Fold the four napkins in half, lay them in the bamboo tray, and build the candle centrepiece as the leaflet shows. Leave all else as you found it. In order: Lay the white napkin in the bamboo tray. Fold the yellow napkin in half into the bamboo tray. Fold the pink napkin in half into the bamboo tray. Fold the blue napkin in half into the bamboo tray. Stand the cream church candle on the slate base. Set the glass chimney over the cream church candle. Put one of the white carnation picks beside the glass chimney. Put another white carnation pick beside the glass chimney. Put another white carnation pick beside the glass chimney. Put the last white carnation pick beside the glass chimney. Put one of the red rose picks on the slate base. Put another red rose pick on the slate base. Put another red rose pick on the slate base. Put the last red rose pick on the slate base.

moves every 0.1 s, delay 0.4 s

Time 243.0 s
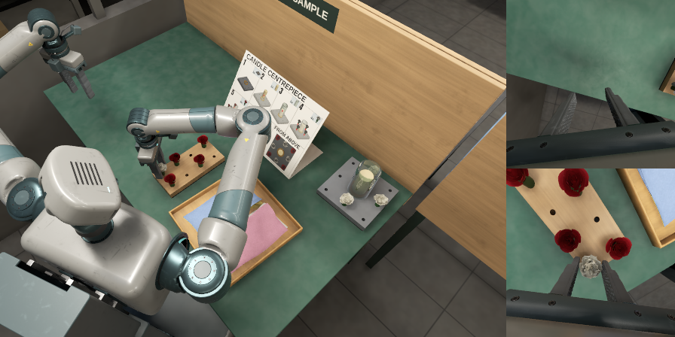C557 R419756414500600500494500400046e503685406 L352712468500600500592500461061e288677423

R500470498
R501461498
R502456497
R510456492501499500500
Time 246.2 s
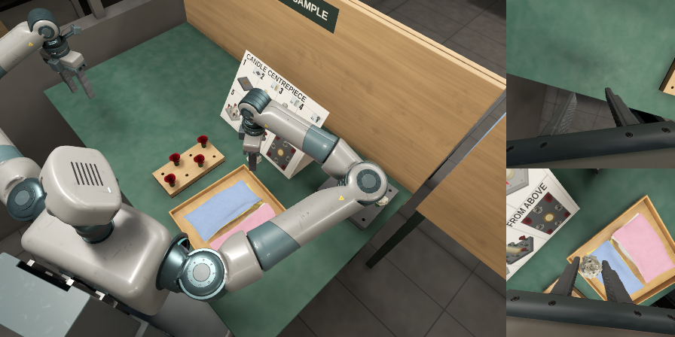C557 R503727404500600500484500401046e569677353 L352712468500600500592500461061e288678423

R553500492501506500500e518503459
R554500493501506500500
R553500494500505500500
R553500494500505500500
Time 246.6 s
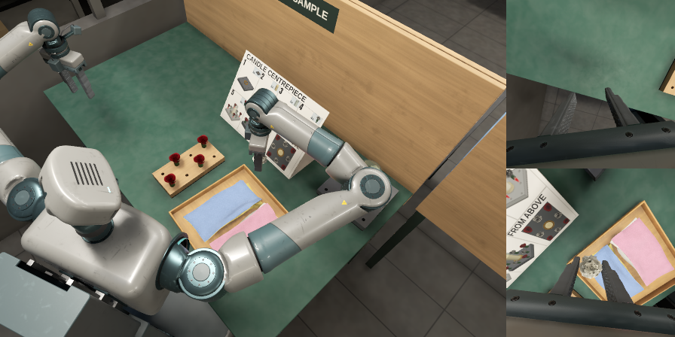C557 R510726404500600500481500402046e571677350 L352712468500600500592500461061e288678423

R552500495500505499500
R552500497500506499500
R551500499500506499500
R551500501500506500500
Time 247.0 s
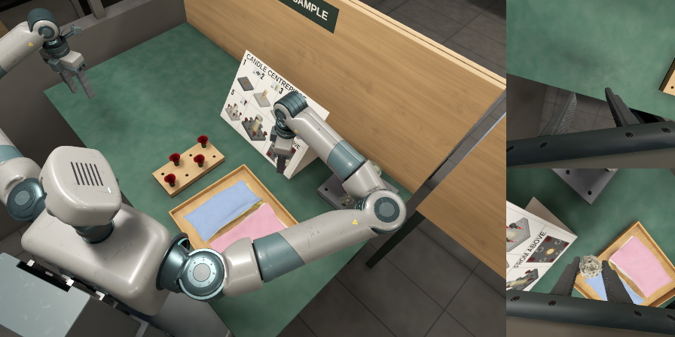C557 R528726402499600500475500403046e576679336 L352712468500600500592500461061e288678423

R551500504500506499500
R552501507500506499500
R553503510500506499500e501500496
R553505513500506499500
